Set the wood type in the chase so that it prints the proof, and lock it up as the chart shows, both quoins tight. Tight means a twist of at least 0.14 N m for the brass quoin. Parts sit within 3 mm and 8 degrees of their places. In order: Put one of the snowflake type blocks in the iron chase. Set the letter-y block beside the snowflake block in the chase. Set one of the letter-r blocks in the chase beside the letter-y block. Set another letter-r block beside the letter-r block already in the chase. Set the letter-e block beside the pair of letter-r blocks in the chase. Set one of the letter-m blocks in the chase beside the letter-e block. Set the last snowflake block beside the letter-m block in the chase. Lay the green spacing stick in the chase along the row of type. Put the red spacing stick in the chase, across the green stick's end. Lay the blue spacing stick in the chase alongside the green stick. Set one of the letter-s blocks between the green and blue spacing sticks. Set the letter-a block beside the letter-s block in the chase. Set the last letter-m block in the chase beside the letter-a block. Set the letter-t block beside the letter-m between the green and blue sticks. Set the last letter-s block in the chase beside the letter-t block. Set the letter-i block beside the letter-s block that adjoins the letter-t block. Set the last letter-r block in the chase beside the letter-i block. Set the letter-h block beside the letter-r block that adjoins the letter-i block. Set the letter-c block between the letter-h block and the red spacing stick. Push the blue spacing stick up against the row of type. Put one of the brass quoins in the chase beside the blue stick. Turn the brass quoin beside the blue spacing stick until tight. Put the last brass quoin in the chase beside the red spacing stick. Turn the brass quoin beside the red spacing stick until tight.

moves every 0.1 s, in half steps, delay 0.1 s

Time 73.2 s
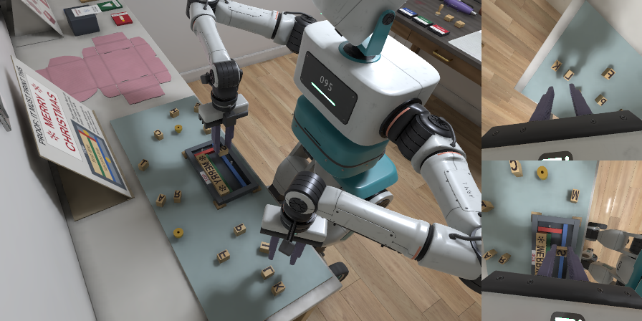C549 R498689424500600501588500548027e477614495 L535690341500600500403500523040e602617308

R540500399497496500500
R528502426
R516504456497498500500
R507506479
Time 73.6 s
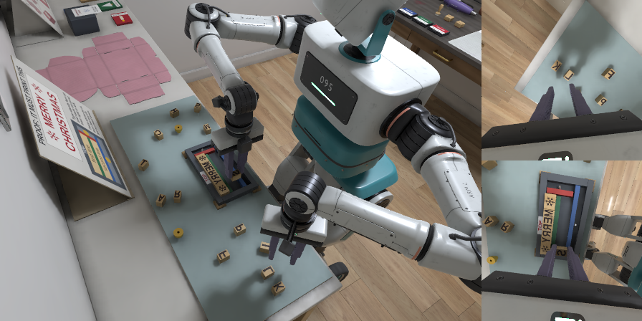C549 R507689403500600501586500550027e480614472 L535690341500600500403500523040e602617308

R501506494
R497504500
hold
hold
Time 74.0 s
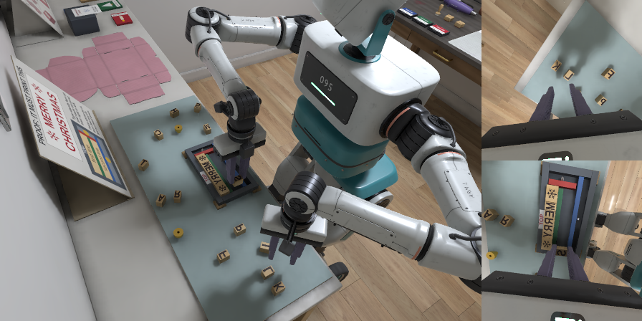C549 R508690400500600500586500551027e480615470 L535690341500600500403500523040e602617308

R500504500
R500510500
R500520500
R500528500
